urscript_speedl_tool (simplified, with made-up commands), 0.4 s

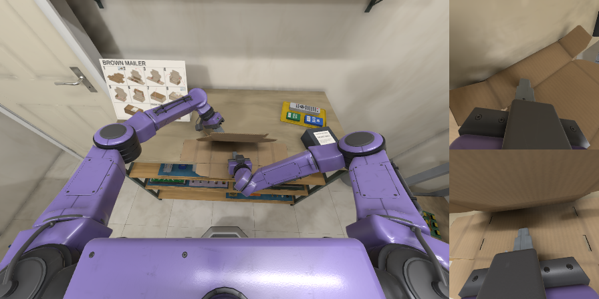R 49 629 371, -15 50 85, 99 9 12, 0. L -7 589 453, 50 82 -28, 71 -58 -41, 0. Base. Head 0 57. Camera 1499, 0 84 54, 100 0 0

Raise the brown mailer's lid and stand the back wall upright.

right: speedl(in_tool([0.001, 0.001, 0.000, 0.00, 0.00, 0.00]), a=5)
right: rq_move(254)
left: speedl(in_tool([0.017, -0.056, -0.058, -0.52, 0.32, -0.32]), a=5)
left: rq_move(255)
set_base([0.000, 0.000, 0.003])
set_head([0.00, 0.00])
